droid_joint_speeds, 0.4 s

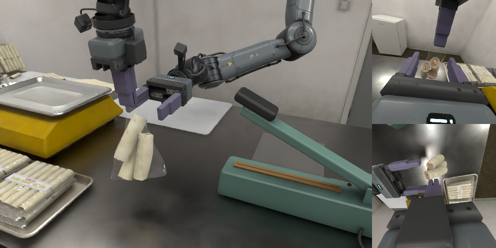R joints 98 26 -118 69 -72 23 69, 572 -233 241, -12 6 -99, 89 -43 -14, 2. L joints 30 -2 -83 73 43 -22 -151, 536 -204 206, 87 -47 -13, -47 -88 0, 71. Torso joints 618. Base. Camera 1082 -123 433, -90 0 -43, 0 100 1

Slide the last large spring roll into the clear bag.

[0.00, 0.00, 0.00, 0.00, 0.00, 0.00, 0.00, 1.00, 0.00, 0.00, 0.00, 0.00, 0.00, 0.00, 0.00, 0.67, 0.000, 0.000, 0.000, 0.000]
